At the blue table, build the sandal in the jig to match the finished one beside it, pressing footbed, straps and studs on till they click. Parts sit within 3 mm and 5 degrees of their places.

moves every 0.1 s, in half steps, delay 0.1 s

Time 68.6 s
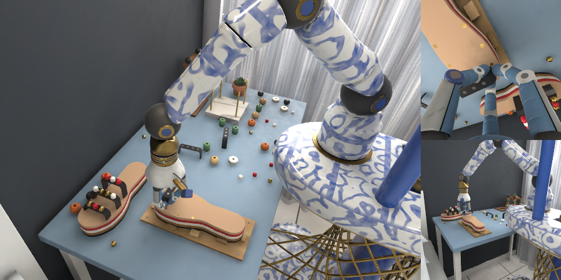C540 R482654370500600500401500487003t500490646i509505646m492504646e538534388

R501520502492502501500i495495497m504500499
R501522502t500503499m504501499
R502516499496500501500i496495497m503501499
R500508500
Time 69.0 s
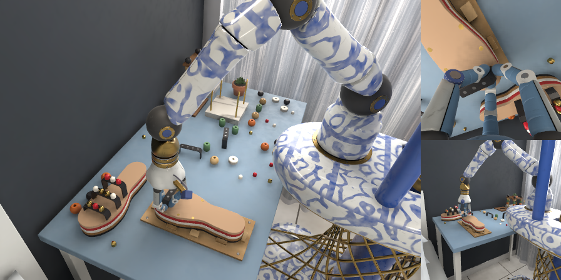C540 R482658371499600496401499488004t500490646i509505647m492504647e536536390

hold
hold
hold
R501498504
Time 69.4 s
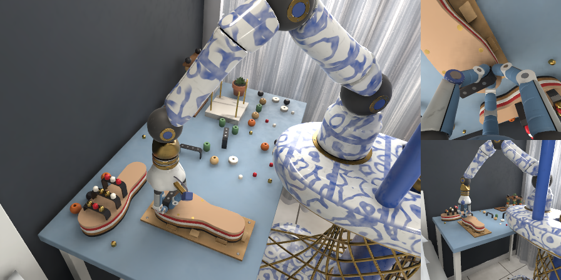C540 R482659370499600495401498488004t500490646i509505647m492504647e535536390

R504500505t500502499i496496498m502500499
Rt500501500i499499500m501500500
R501500502t500499500i501500500m499500500
Rt500498500m498501500
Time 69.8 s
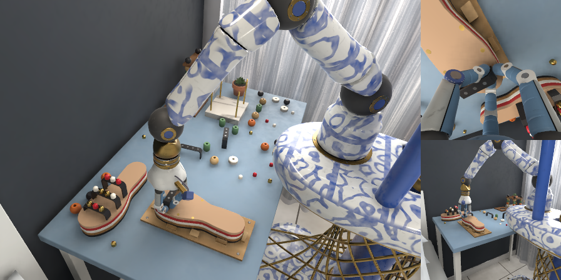C540 R482659371499600495401498488005t500489647i511506647m492505647e535536390

Rt500498500i501501499m498501500
Rt500497500i502501499m497501500
Rt500494500i505503500m494503500
Rt500491500i508505500m491505500
Rt500492500i506504500
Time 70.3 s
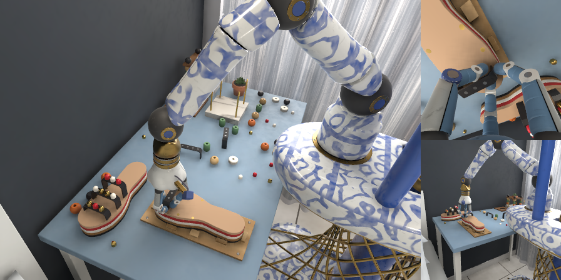C540 R482659371499600495401498488012t500486647i513507646m488506646e535536390

hold
Rm498502500
hold
hold
hold
